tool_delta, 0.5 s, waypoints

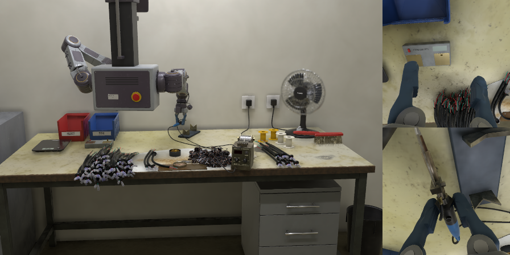R -74 582 2582, -7 99 -15, 91 0 -41, 18. L -459 448 2367, 0 100 0, 96 0 -28, 72. Base. Camera 653, 0 23 97, 100 1 0

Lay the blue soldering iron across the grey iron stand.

R513540503500500500482 L500500500 B500500500
